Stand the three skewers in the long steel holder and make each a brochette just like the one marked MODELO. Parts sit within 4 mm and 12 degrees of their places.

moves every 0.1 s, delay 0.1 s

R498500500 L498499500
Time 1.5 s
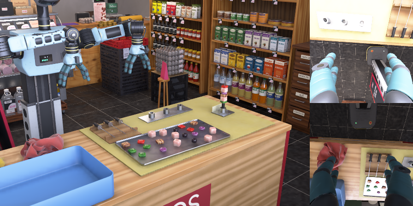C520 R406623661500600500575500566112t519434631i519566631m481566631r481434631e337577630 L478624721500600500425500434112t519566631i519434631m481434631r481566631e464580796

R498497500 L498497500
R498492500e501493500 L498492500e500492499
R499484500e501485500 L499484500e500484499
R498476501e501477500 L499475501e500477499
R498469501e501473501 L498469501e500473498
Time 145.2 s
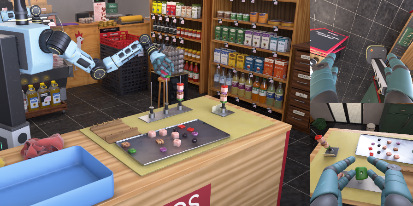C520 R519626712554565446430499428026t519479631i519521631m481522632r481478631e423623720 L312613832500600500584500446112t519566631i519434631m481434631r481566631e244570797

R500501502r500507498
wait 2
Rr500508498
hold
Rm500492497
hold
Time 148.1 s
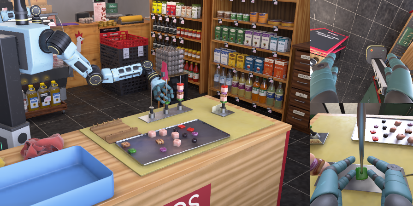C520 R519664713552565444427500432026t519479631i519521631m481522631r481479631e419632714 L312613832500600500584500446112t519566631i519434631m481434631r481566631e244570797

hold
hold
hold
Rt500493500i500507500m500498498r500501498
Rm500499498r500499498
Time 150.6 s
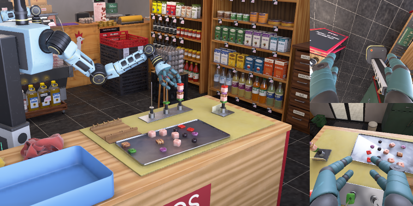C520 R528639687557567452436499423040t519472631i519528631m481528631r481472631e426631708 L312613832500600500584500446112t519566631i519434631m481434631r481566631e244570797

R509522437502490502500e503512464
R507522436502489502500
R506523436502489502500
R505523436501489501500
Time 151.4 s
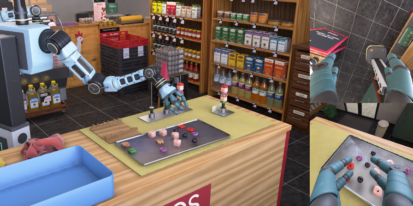C520 R534655644563571471458499409040t519472631i519528631m481528631r481472631e429635682 L312613832500600500584500446112t519566631i519434631m481434631r481566631e244570797

R495523438501491502500
R493523440501492501500
R492522450501494501500
R493518464500496501500
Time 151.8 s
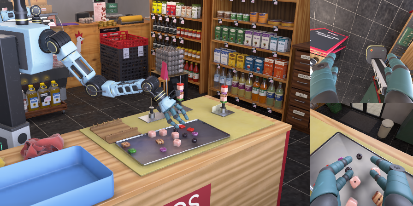C520 R533664623565573479469500405040t519472631i519528631m481528631r481472631e430633669 L312613832500600500584500446112t519566631i519434631m481434631r481566631e244570797

R495513479
R496508490
R498503496500500500500
R498501498
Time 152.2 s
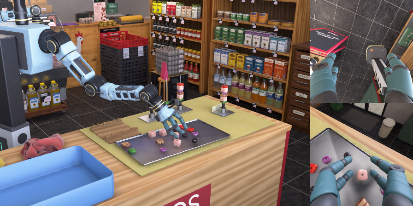C520 R531668615565574480471500404040t519472631i519528631m481528631r481472631e430632665 L312613832500600500584500446112t519566631i519434631m481434631r481566631e244570797

hold
hold
hold
R499499500
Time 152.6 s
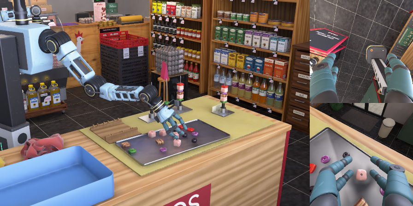C520 R531668615565574480471500404040t519472631i519528631m481528631r481472631e430632665 L312613832500600500584500446112t519566631i519434631m481434631r481566631e244570797

hold
hold
R499498501
hold
hold
R499499500
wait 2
R498503499500497500500
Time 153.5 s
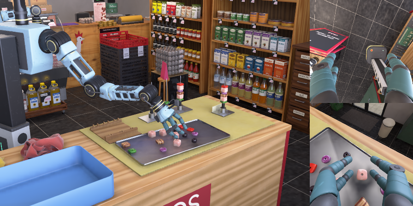C520 R531668615565574480471500404040t519472631i519528631m481528631r481472631e430632665 L312613832500600500584500446112t519566631i519434631m481434631r481566631e244570797

R497507499500495500500
R497515499500495500500
R497521500500496500500
R498521500
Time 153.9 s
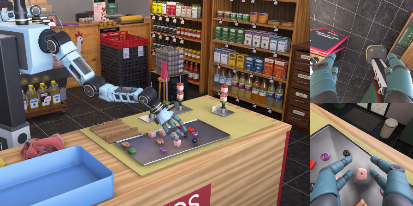C520 R531673615566574484476500403040t519472631i519528631m481528631r481472631e429632664 L312613832500600500584500446112t519566631i519434631m481434631r481566631e244570797

R499517500
R499509499
hold
hold
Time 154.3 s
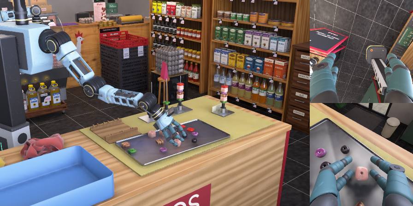C520 R531677615566574484477500403040t519472631i519528631m481528631r481472631e429632663 L312613832500600500584500446112t519566631i519434631m481434631r481566631e244570797

hold
Rt500506500i500495500m500495500r500504500
hold
Rt500505500i500495500m500495500r500504500
Rt500501500i500499500m500499500r500501500
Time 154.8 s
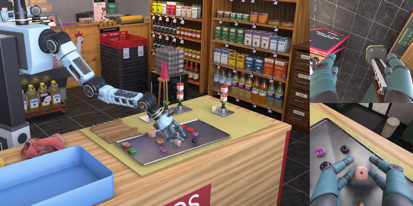C520 R531677615566574484477500403029t519478631i519523631m481523631r481476631e429632663 L312613832500600500584500446112t519566631i519434631m481434631r481566631e244570797

Rt500505499i500494499m500494499r500506499
Rt500501500i500498500m500498500r500503500
R499498500t500503499i500496499m500496499r500504499
R499490500t500499500i500500501m500498500r500502500
R499480501i500501500
R500471508500501499500
